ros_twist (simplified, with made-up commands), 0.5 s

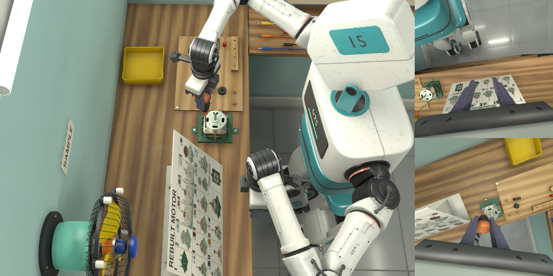R 426 -194 239, 0 -1 -100, -60 -80 1, 31. L 339 177 283, 0 0 -100, 16 99 0, 51. Base. Camera 526 628 1578, -6 -46 -89, -99 14 -1

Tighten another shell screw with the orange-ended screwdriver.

right_twist: {linear: {x: 0.000, y: 0.009, z: 0.033}, angular: {x: 0.02, y: 0.00, z: 2.01}}
right_gripper: {position: 0.022}
left_twist: {linear: {x: 0.000, y: 0.000, z: 0.000}, angular: {x: 0.00, y: 0.00, z: 0.00}}
left_gripper: {position: 0.051}
cmd_vel: {linear: {x: 0.000, y: 0.000}, angular: {z: 0.000}}
